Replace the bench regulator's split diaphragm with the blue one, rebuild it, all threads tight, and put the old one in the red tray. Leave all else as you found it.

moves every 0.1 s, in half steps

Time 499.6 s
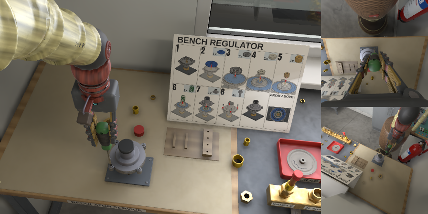C552 R466675360498600495402499519030e459535287

R504500499500628500500
R504500499500630500500
R503500497500630500500
R503500497501628498500
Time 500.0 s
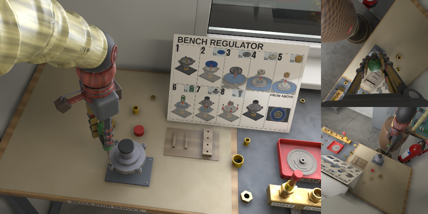C552 R466675360494600498454499589030e460535286

R503500497501628498500
R503500497500628500500
R503500497500628500500
R503500497500626500500
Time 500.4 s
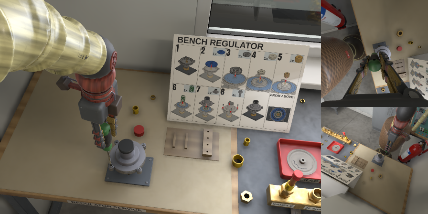C552 R466675360495600503539499592030e459534283

R501500498500624500500
R501500498500622500500
R501500498500616500500
R503496497500584500500
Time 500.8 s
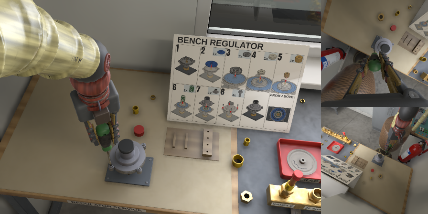C552 R466675360499600506594499535030e459534281

R503492497500540500500
R503492497499480498500
R501492498499426498500
R501496498499394498500
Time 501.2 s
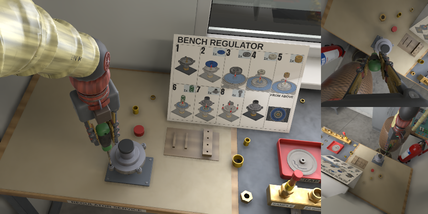C552 R466674360498600505583499556030e459534280

R504496499500384500500
R504498499500380500500
R501498498500378500500
R501498498500376500500
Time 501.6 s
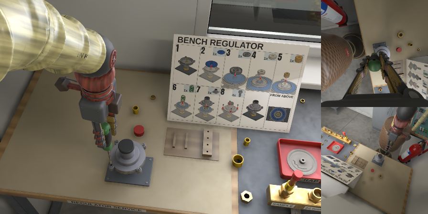C552 R466675360495600501512499599030e459534283

R501496498500374500500
R501496498499374498500
R501496498501374498500
R501498498502374499500
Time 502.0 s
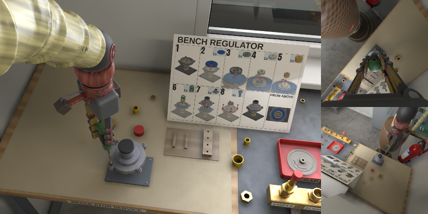C552 R466674360496600497430500572030e460534285

R500498500500374500500
R500498500499374498500
R501496498499374498500
R501496496500374500500
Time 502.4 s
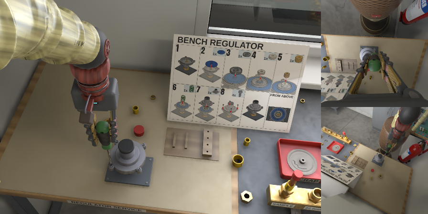C552 R466675360500600495400500490030e459535287

R501496496500376500500
R501498498502376499500
R502500499502374499500
R501502498499374498500
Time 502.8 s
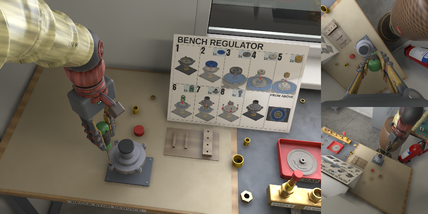C552 R466675360504600497445500417030e459535285

R501502498499374498500
R501502498499374498500
R503502497500374500500
R503502497500398500500
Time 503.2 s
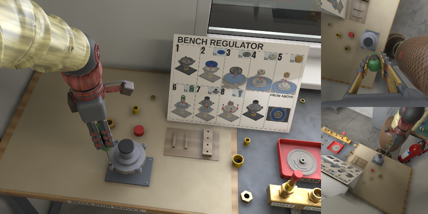C552 R466675360505600501529500404030e458534284

R503502497502444499500
hold
hold
hold
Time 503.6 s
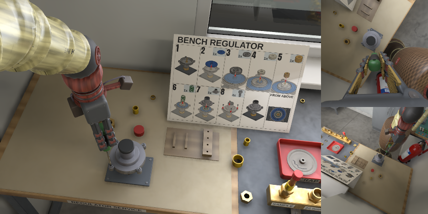C552 R466675360505600502543500410030e458534283

R501500498500550500500
R501500498500600500500
R501500498500626500500
R504500499501628502500
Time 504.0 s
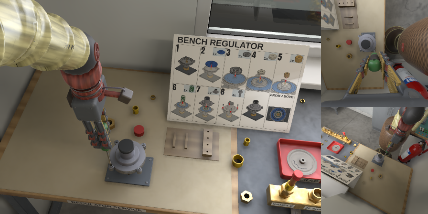C552 R466675360506600498479500402030e458534284

R504500499501628502500
R503500497501628502500
R501500498500628500500
R501500498500628500500
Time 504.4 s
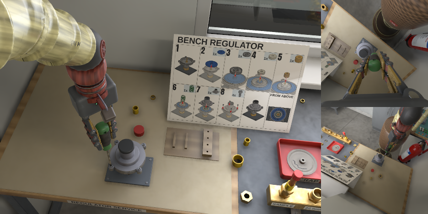C552 R466675360502600495411500454030e459535287

R503500497500630500500
R503500497500626500500
R503500497500598500500
R503500497500568500500
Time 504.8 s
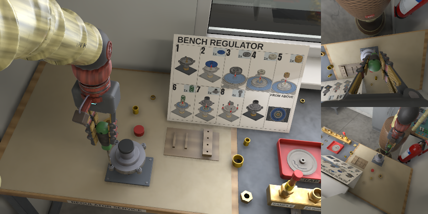C552 R466675360498600495403499525030e459535287

R501496498500472500500
hold
hold
hold
hold
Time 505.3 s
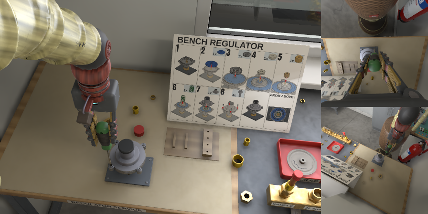C552 R466675360499600494400499509030e459535287

R503484497500498500500
R503474497
R501470498
R501470498500490500500
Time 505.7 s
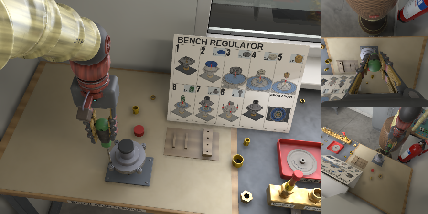C552 R466671360499600495400500507030e459534285

R503492491500452500500
R509500487500410500500
R518500482500386500500
R526498476499382498500
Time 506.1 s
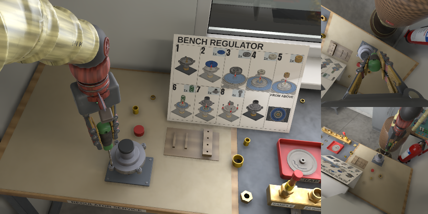C552 R468672358502600495415499447030e459534283

R538496474501380498500
R546496478502380499500
R550496487500382500500
R551496495499384498500
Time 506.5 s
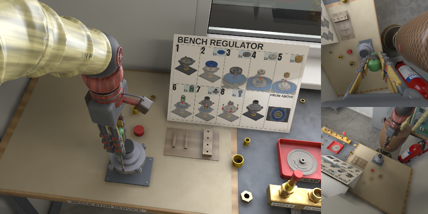C552 R477671354504600499483499402030e459533278

R545498503501384498500
R540498507501384498500
R529496508501384498500
R521494506501386498500
